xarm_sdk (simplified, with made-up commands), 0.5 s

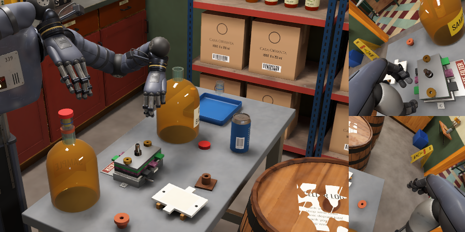R 493 34 459, 0 0 -100, 100 0 0, 96, tips 15 -12 123, 21 106 124, 4 106 125, -13 107 122, -28 104 102. L 372 393 212, 0 0 -100, -63 78 0, 32, tips 15 -24 124, 24 -70 125, 6 -71 125, -10 -40 65, -21 -39 59. Camera 1517 -562 987, -65 60 -47, 68 73 0
right.set_servo_cartesian([493.5, 34.1, 458.9, -180.0, 0.0, 90.0])
right.set_gripper_position(850)
right.move_thumb(14.9, -12.0, 123.1)
right.move_index(21.1, 105.6, 124.2)
right.move_middle(3.9, 106.3, 125.3)
right.move_ring(-12.6, 106.7, 121.6)
right.move_little(-28.2, 104.3, 102.2)
left.set_servo_cartesian([372.2, 392.7, 212.0, 179.8, -0.2, -140.9])
left.set_gripper_position(284)
left.move_thumb(15.2, -23.6, 124.0)
left.move_index(23.8, -70.5, 125.1)
left.move_middle(6.0, -70.8, 124.6)
left.move_ring(-9.7, -40.4, 65.4)
left.move_little(-21.3, -39.3, 59.2)

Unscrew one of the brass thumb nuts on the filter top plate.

right.set_servo_cartesian([493.6, 34.3, 458.9, -180.0, 0.0, 90.0])
left.set_servo_cartesian([375.3, 370.9, 130.3, 180.1, -0.2, -154.8])
left.set_gripper_position(319)
left.move_thumb(15.2, -21.0, 124.0)
left.move_index(23.8, -72.2, 124.9)
left.move_middle(6.0, -72.5, 124.9)
left.move_ring(-10.5, -40.5, 65.8)
left.move_little(-21.2, -39.3, 60.3)
